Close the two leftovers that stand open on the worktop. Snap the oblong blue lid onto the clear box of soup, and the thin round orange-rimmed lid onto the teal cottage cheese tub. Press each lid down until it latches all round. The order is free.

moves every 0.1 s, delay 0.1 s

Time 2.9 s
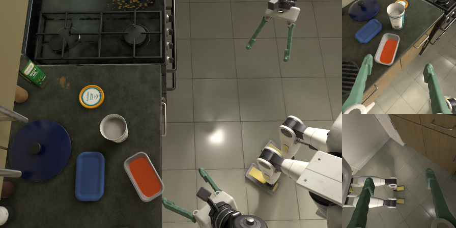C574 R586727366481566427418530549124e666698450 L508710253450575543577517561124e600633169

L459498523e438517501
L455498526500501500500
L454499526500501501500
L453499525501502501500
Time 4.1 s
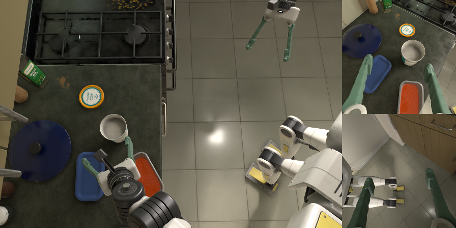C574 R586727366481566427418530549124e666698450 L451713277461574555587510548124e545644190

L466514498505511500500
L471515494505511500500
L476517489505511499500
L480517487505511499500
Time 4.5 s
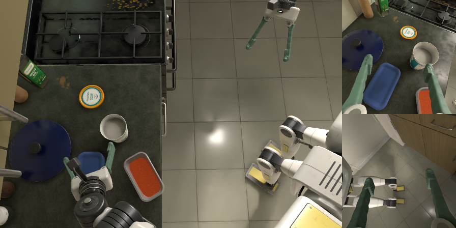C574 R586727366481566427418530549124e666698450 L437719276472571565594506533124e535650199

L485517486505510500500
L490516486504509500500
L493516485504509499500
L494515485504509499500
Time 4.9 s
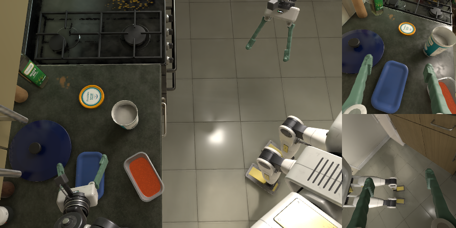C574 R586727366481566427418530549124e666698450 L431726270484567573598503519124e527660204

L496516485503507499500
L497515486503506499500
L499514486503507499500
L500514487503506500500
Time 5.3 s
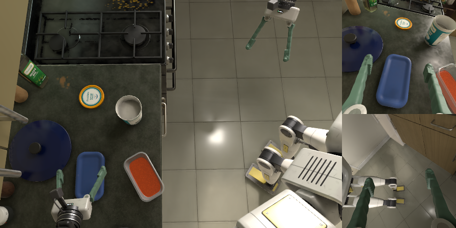C574 R586727366481566427418530549124e666698450 L430733263494564577600500508124e522672209

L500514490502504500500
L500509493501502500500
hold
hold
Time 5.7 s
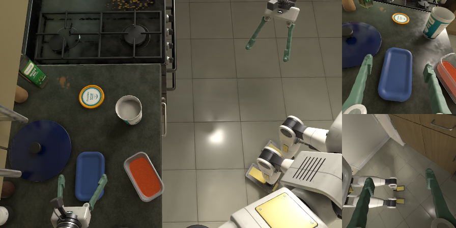C574 R586727366481566427418530549124e666698450 L430738259498562579600500502124e519682212

hold
L500506505
L501513510
L501519515501500500500
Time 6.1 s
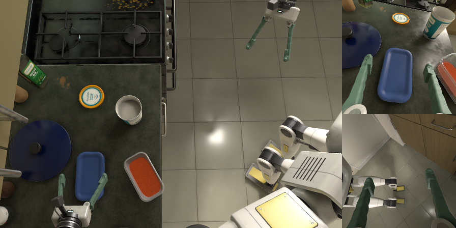C574 R586727366481566427418530549124e666698450 L430739261498562579600500502124e519683212

L501523516
L501524512
L500522506500500500500
L500518501
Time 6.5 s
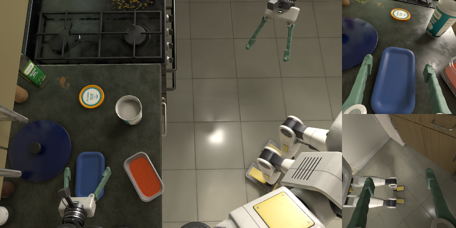C574 R586727366481566427418530549124e666698450 L430749266498561579600500502124e518687213

L500514500
L500507500
hold
hold
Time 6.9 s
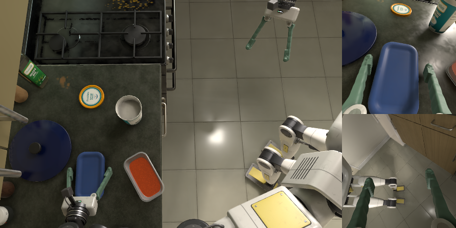C574 R586727366481566427418530549124e666698450 L430753266499561579600500502124e517691215

L500500500500500500470
hold
hold
hold
hold
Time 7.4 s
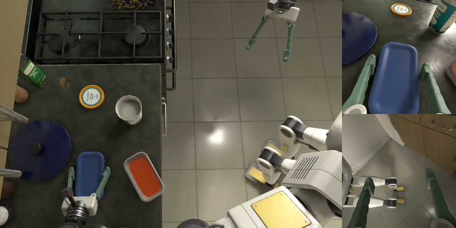C574 R586727366481566427418530549124e666698450 L430753266499561579600500502103e517691215

hold
hold
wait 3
L501493500
L501484500
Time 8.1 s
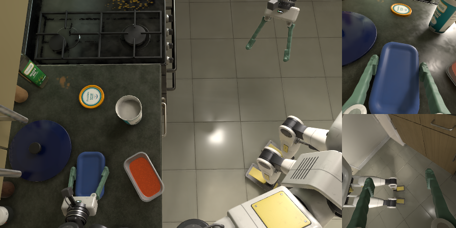C574 R586727366481566427418530549124e666698450 L430753266499561579600500502099e517691215

L503477499500498500500
L506474498500497500500
L509474496501496500500
L510479496501496500500
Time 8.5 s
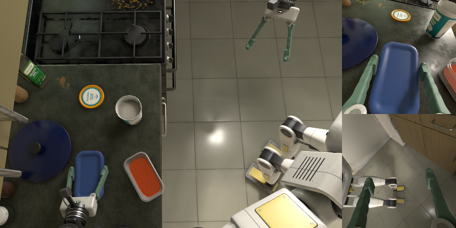C574 R586727366481566427418530549124e666698450 L432745266496561579600500505099e520682209

L511484496501495500500
L511486497500495500500
L512486497500495500500e516488477
L512486496501495500500e516493477
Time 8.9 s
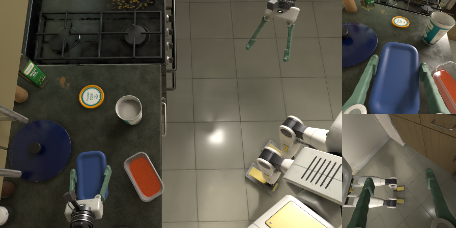C574 R586727366481566427418530549124e666698450 L436737265490560579599500512099e527672199

L513488495501495500500e517497476
L512489495501495500500e517502476
L513492496500495500500e516508477
L513492496500494499500
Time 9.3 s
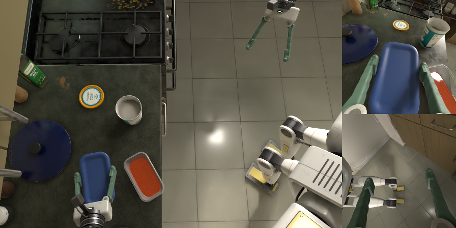C574 R586727366481566427418530549124e666698450 L441732263483558579598501520099e534671188

L512492495501494499500
L512493495501495500500
L511496498500496500500e508530487
Le502519495
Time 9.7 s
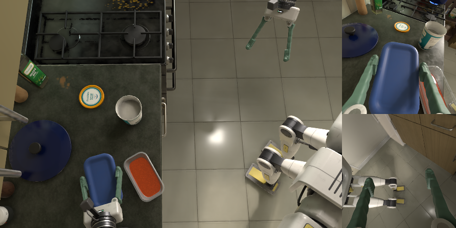C574 R586727366481566427418530549124e666698450 L447729261476558578596500529099e541679179

L502500500
L500499500500501500500
hold
hold
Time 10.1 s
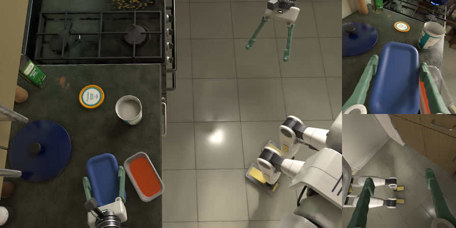C574 R586727366481566427418530549124e666698450 L448729261475558578595500530099e541684178

L504500499501497500500
L511500501e503547498
L518501504501497500500e502559502
L522501505500497500500e503558506
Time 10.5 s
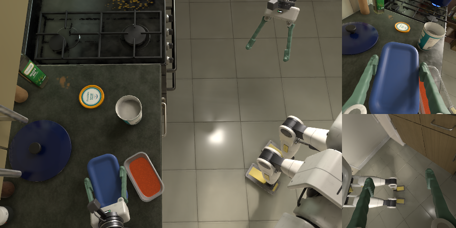C574 R586727366481566427418530549124e666698450 L450729260473557578594500533099e542693177

L525503503500496500500e508551504
L529503503500495500500e513546503
L535505503500493500500e519547502
L536506503501492500500e523539498
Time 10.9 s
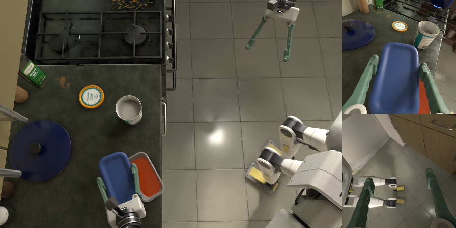C574 R586727366481566427418530549124e666698450 L462730262466556575591501541099e548722179

L535508502501493500500e528527491
L528510502501495499500e526515488
L519511502501496499500e522508488
L510511502e515503491
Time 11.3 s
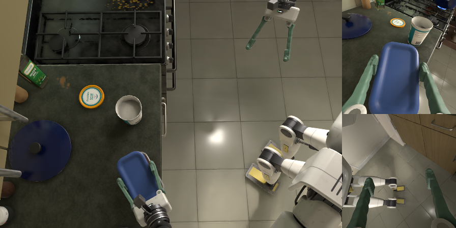C574 R586727366481566427418530549124e666698450 L474733263459555572587500549099e556730176

L503509502e509500493
L499506502e504496495
L498504502e503494495
L498502503e502492495
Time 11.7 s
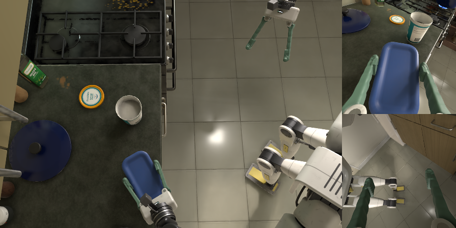C574 R586727366481566427418530549124e666698450 L477737264458555572586500551099e561730173

L499502503e500491495
L499502503498500499500e497489496
L499503502496500498500e494483496
L499505502495500497500
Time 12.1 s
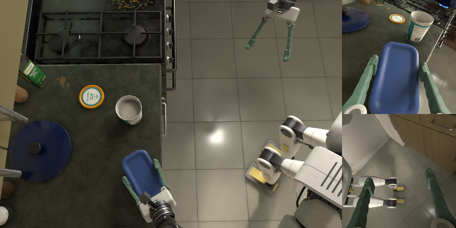C574 R586727366481566427418530549124e666698450 L476738265458556571586500551099e561726171

L499507501495500497500
L499507501495500497500
L499507500496500498500
L500506500497500498500
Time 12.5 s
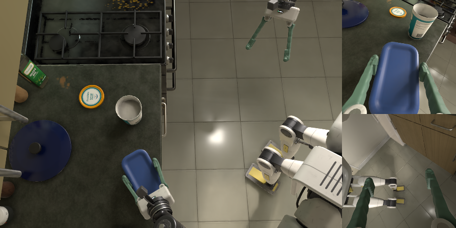C574 R586727366481566427418530549124e666698450 L476740266461563567586500551099e557719170

L500506500498500499500
L500504501
hold
hold
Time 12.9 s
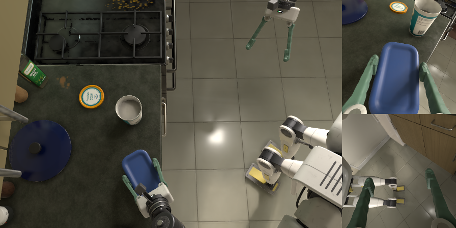C574 R586727366481566427418530549124e666698450 L476742266462566565586500551099e556717170

L500502500500500500510
hold
hold
hold
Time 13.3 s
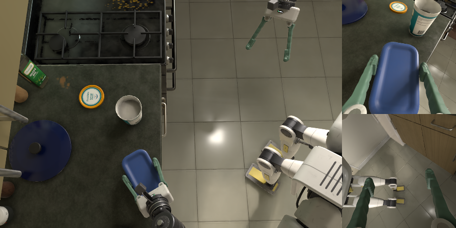C574 R586727366481566427418530549124e666698450 L476742266462566565586500551104e556717170

hold
L501493499
L501485497
L502483495
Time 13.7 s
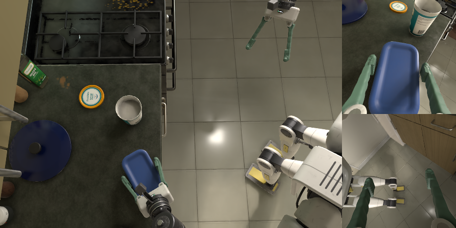C574 R586727366481566427418530549124e666698450 L476742266462566565586500551109e556717170

L504487494e501493497
L504492495e502495497
Le501496498
hold
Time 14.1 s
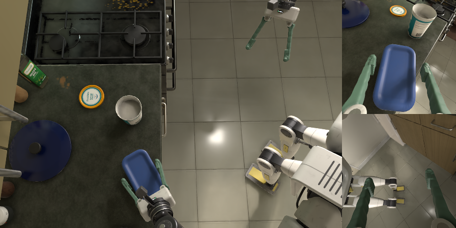C574 R586727366481566427418530549124e666698450 L477736264462566565586500551109e556714170

L500501500499500500460
hold
L500500500
hold
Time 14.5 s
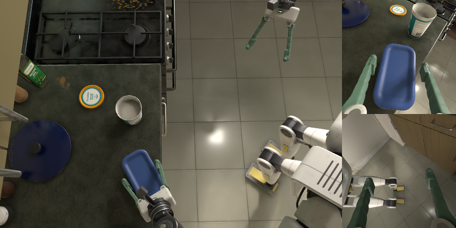C574 R586727366481566427418530549124e666698450 L477736263462566565586500551101e556714169

hold
hold
hold
L500502500
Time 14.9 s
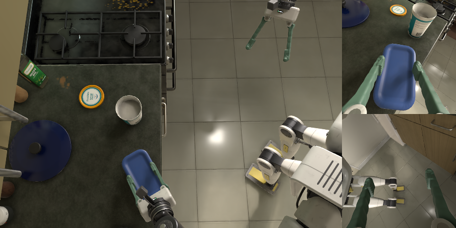C574 R586727366481566427418530549124e666698450 L477736263462566564586500551069e556714169

L500506500
L500509500
L500511500
L500515500
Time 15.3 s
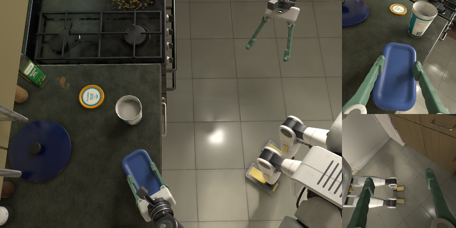C574 R586727366481566427418530549124e666698450 L477737263462566565586500551069e556715169

L500520500
L500524500
L500529500
L500530500
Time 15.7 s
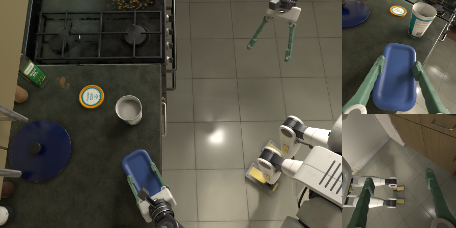C574 R587727366480566427418530549124e666698450 L477738263460564566586501551069e558716169

hold
hold
L500520501
L500510501
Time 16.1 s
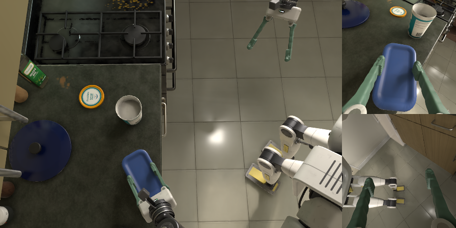C574 R587727366480565427418530549124e666698450 L477738263460563566586501551069e558717169

L500499500
L499487501e495486499
L494475508500500500500e490475500
L489471517501501500540e483467504
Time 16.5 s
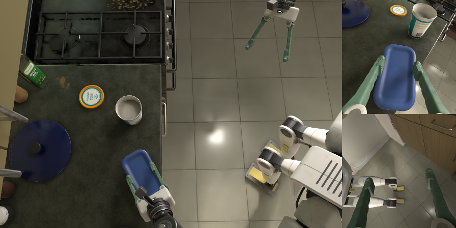C574 R586727366481566427418530549124e666698450 L477734264462566565586500551069e556713169

L481474527501502501540e477460509
L473479535501503501540
L470483539502503501540
L470486540502502501540
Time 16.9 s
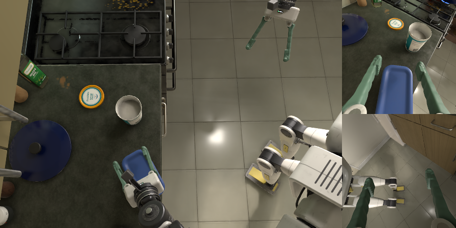C574 R586727366481566427418530549124e666698450 L466723278464565567588500547098e544691175

L470489541502502501500
L469492542503503502500
L468495542503503502500
L468498541503502502500
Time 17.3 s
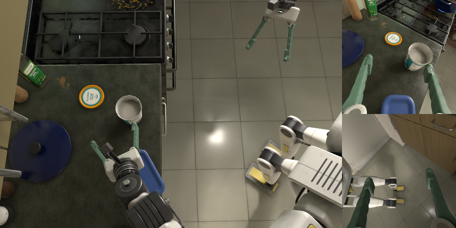C574 R586727366481566427418530549124e666698450 L455720294466563570590499544124e536676185

L468500542503502502500e476483542
L468502542502503502500
L468507541502503501500
L469511540503502501500
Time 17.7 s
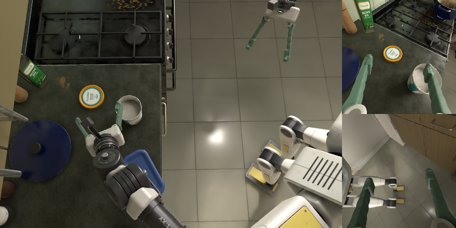C574 R586727366481566427418530549124e666698450 L441720312469561573592500540124e526666203

L470518539503502502500
L473523535502502502500
L479528527
L485530518502500501500
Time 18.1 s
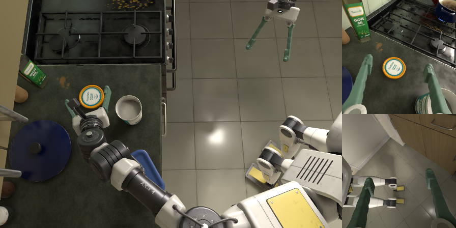C574 R586727366481566427418530549124e666698450 L429728328471559576593500536124e517668224

L492525509
L496518502
L498508500
hold
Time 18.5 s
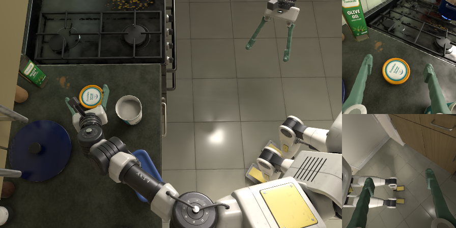C574 R586727366481566427418530549124e666698450 L426738332471557577593499536124e514675232

L500500500
hold
L500501500
L498506504
L497512508
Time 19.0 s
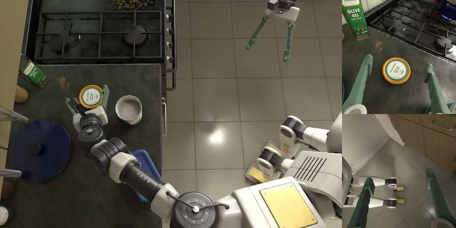C574 R586727366481566427418530549124e666698450 L426738332471557577593500536124e514675232

L495520514
L494525516
L496526512
L498523505500500501500
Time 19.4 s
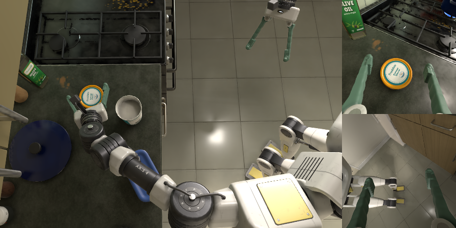C574 R586727366481566427418530549124e666698450 L424747338471557577593499536124e513682240

L499518501
L500513500
L500508500
hold
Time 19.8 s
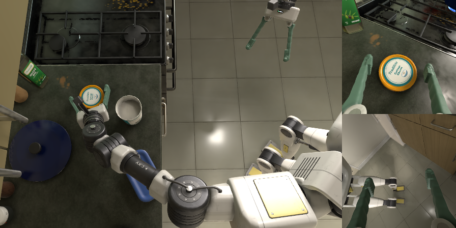C574 R586727366481566427418530549124e666698450 L424754338471557577593500536124e512685242

hold
L501500500500500500469
hold
L500500500
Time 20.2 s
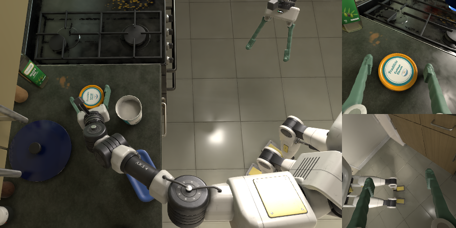C574 R586727366481566427418530549124e666698450 L424755338470557577593500536124e512686242

hold
hold
hold
hold
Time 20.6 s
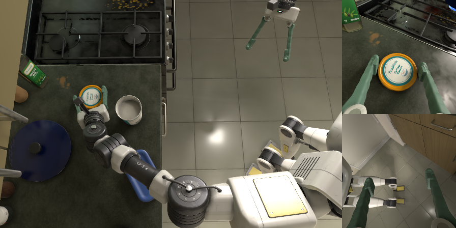C574 R586727366481566427418530549124e666698450 L424755338470557577593500536096e512686242

hold
L500493500e500499497
L501485498
L503476494500499500500
L504469489500498500500
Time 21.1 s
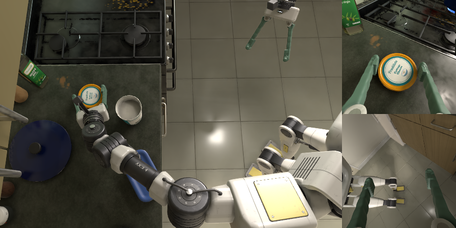C574 R586727366481566427418530549124e666698450 L424751338470557577593500536096e512685240

L507464482501497500500
L511462475501497500500
L513464470501496501500
L514466467502496501500e515487453
